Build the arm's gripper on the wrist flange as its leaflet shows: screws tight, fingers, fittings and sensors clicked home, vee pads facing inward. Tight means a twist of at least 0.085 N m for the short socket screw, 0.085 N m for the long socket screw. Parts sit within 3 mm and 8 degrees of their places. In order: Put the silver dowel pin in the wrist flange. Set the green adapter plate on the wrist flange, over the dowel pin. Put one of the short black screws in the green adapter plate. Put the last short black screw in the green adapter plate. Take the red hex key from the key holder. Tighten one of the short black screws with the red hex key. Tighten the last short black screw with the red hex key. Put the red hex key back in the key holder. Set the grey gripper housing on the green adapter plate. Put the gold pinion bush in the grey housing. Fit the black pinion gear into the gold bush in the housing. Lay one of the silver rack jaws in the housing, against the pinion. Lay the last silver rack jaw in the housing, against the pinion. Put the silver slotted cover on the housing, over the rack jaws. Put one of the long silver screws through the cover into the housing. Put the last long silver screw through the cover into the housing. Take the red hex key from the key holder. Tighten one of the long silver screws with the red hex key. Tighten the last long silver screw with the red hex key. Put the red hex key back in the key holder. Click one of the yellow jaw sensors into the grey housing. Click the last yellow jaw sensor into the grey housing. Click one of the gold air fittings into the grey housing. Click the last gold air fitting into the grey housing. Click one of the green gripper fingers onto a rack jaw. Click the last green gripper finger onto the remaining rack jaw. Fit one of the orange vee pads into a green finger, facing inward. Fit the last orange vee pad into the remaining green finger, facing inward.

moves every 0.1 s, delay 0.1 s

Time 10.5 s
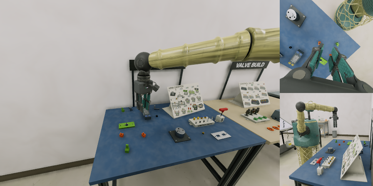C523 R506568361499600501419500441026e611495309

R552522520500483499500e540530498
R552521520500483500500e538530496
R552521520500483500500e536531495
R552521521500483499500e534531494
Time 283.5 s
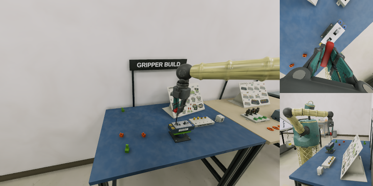C523 R559580375500600500574500432019e645512292

R500500500500448500500e509519508
R499501500500448500500
R499500500500452501500
R500499500500459501500
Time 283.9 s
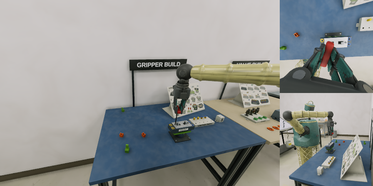C523 R559580375500600501600500504019e649520295

R500500500500471500500e504510505
R499500500500486500500
hold
hold
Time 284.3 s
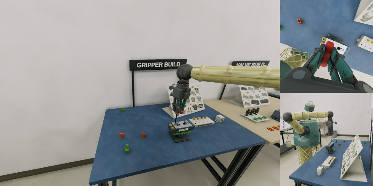C523 R559581375499600500595500530019e650523296

R500500499
R500502500
R500503500
R499503500500501500500
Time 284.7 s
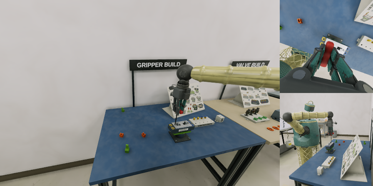C523 R559581375500600500595500530019e650523296

R499503500500508500500
R499502500500518500500
R499500500500532500500
R499500500500545499500e495488495
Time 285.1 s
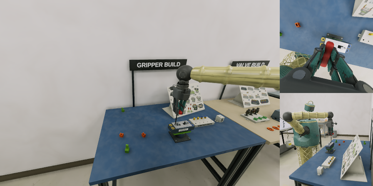C523 R559582375499600500600501502019e649520295

R499500500500551499500
R500500500500552499500
R501500499500553498500e491482492
R501500499500554498500
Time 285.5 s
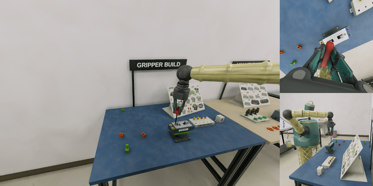C523 R559582375499600500571501430019e646513292

R501500500499553498500
R501500500499554498500e484476494
R501500499499554497500
R502500499499553497500e480474492
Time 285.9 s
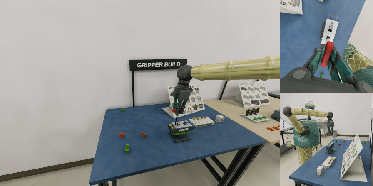C523 R559582375498600501497501400019e641504288

R502500499498554497500
R502500499498554497500e474472492
R502500498498554497500
R502500498498554497500e469469492
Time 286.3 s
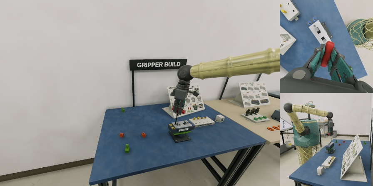C523 R559582375498600502424499435019e632493283

R502500498497553497500
R502500498497553498500
R502499497497553498500e460471491
R501499497497554497500
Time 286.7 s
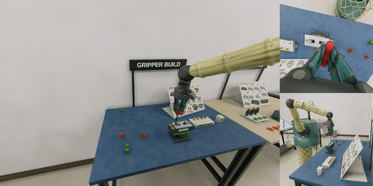C523 R560582375498600502400498500019e622484280

R500499498497554497500e452471493
R500499498498554498500
R501499498498553498500
R501499498498553498500e444478495
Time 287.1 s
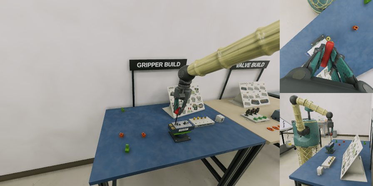C523 R560582375497600501441498580019e599470274

R500499498498553497500
R500499498498552497500e440483497
R500499498498547497500
R501498499499538497500
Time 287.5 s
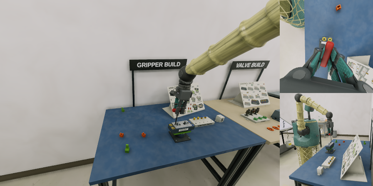C523 R560582375497600501506499600019e583464273

R501498499499522497500
R501498499499508497500
hold
hold
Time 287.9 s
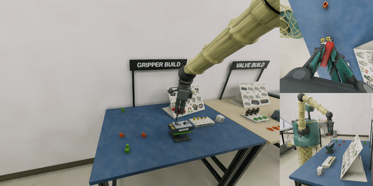C523 R560582375498600501534500594019e570462272

R502497498499495497500
R501494498499490497500
R501495499499482498500e515502500
R499498500500472499500e531505502
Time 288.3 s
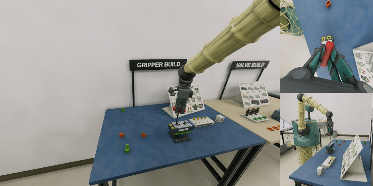C523 R560580374500600500520500598019e573462272

R500500501499459500500
R499500501499448501500
R499500501500445501500e557520506
R499500500500444501500
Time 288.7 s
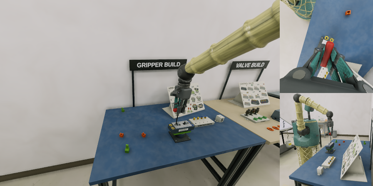C523 R560580375500600499458500591019e588466273

R499500500500444501500e553525510
R498500501500444500500
R499500501500443500500e545529512
R499500500500443501500
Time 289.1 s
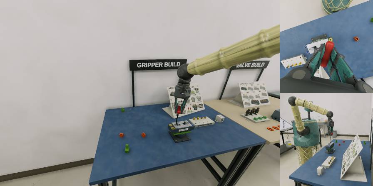C523 R560580375500600500404500527019e611476277

R500501500500444501500e538531512
R498501500500444500500
R497500500500443500500e529529514
R498500500500443501500
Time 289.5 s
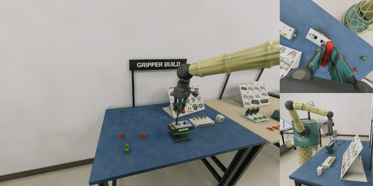C523 R560580375501600500424500435019e631492284

R499500500500444501500e524529512
R499500500500446500500
R498500500500446500500e517525511
R498500499500446500500
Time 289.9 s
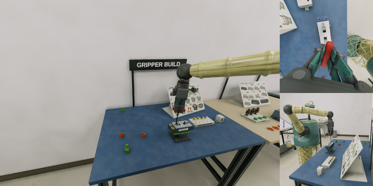C523 R559580375500600500499500400019e640504289

R499500500500446501500
R498500500499446501500e513522510
R498500499500447500500
R499500499500448500500
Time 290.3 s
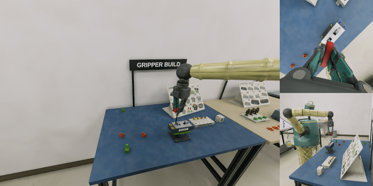C523 R559580375500600500572500431019e645513292

R499500499500448501500e509519508
R499500500500448501500
R500501501500451501500
R500500500500459500500
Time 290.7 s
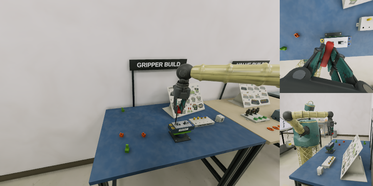C523 R559580375500600500600500502019e649520295

R499499499500470500500e504510505
R499499499500485500500
hold
hold
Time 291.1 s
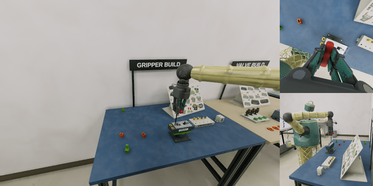C523 R559580375500600500596500530019e650523297

R499499500500500500500
hold
hold
R499502499
R499505499
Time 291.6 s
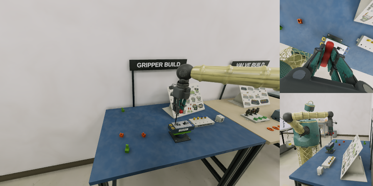C523 R559580375500600500596500530019e650523297

R500505500
R500504500500501500500
R499502500500508500500
R499501500500517500500
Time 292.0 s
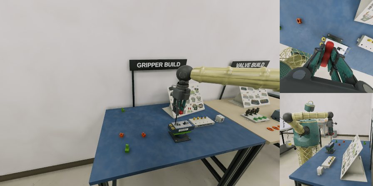C523 R559582375500600500596500529019e650524297

R499501500500532500500
R499501500500545500500e495489496
R500501500500552499500
R500501500499553499500
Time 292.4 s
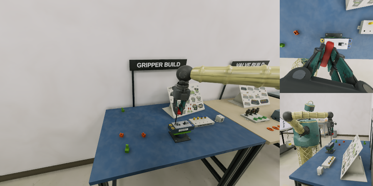C523 R559582375500600501599500483019e649520295

R501501500499554499500e491483493
R501501499500554499500
R501501499499553498500e488480493
R501501500499553498500
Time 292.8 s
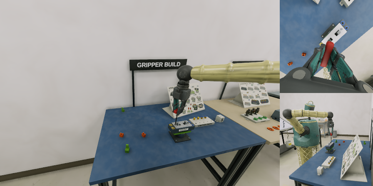C523 R559582375499600501555502416019e646512291

R501501500498554498500e484476493
R502501499499555498500
R502501499499554498500e480474492
R501501499498553497500
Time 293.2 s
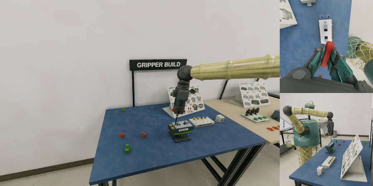C523 R559582375498600501476501403019e640503287

R501501499497554497500e473471493
R502501498498554497500
R502501498498554498500e468470491
R502501498497554498500
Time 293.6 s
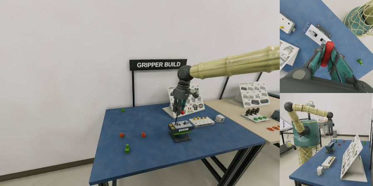C523 R560582375498600502408499460019e628489282

R501501498497554498500e461470493
R501501498497553497500
R501501498497553498500e455471493
R501501498498553498500
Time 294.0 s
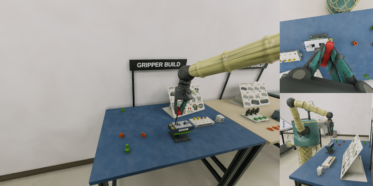C523 R560582375498600501405498531019e616480278

R500500498498554498500e448474493
R500500498498554498500
R501500499498554498500e442479496
R501500499498553498500
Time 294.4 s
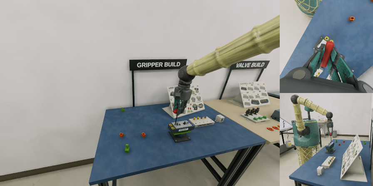C523 R560582375498600501458498591019e596469274

R501500499498546497500e446486498
R500500499499538497500
R501500499499523497500
hold
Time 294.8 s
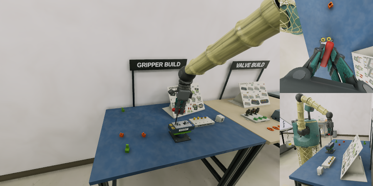C523 R560582375497600501531500595019e574463273

hold
hold
R502497499499496498500
R502494499499491497500
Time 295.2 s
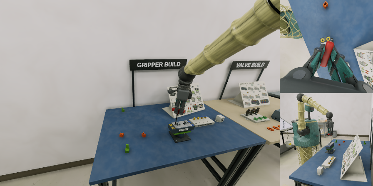C523 R560582375497600501534500594019e574463273

R502494499500482498500e514502499
R500497499500472499500e527505501
R499499500500459500500
R499500501500449500500e552516506
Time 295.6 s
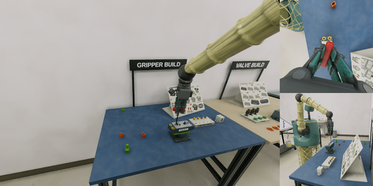C523 R560581375500600500499500600019e585465273

R499500501500445500500
R499500501500443501500e554524510
R498501500499443501500e553528511
R499501500500443500500
